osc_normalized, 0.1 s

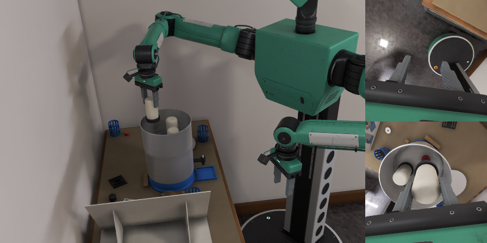R 523 -384 421, 0 0 -100, 15 -99 0, 48. L 465 229 308, 0 0 -100, -38 -93 0, 58. Base. Camera 1319 784 1150, -54 -67 -51, -75 66 -6

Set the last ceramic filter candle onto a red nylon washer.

[0.001, 0.003, -0.060, 0.000, 0.000, 0.000, 0.30, 0.000, 0.000, 0.000, 0.000, 0.000, 0.000, -0.06, 0.000, 0.000, 0.000]
